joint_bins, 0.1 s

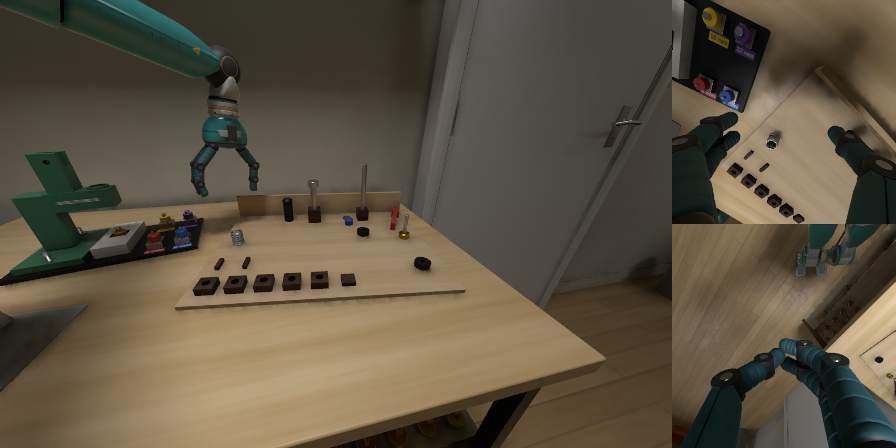R joints 98 91 -54 126 118 -102 -28, 332 -272 336, 0 1 -100, 0 100 1, 0, tips 0 -7 145, 12 3 146, -12 3 146. L joints 74 88 -77 73 -78 82 -7, 437 559 116, -13 2 -99, 98 -14 -13, 98, tips 0 58 145, 12 -58 146, -12 -57 146. Torso joints 467. Base. Head 37 26. Camera 181 55 267, 72 54 -44, 60 -80 0

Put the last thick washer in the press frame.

128 128 128 128 128 128 128 0 128 128 128 128 128 128 128 128 128 132 122 129 135 124 131 140 201 128 129 128 128 128 128 128 128 128 128 128 128 128 128 128
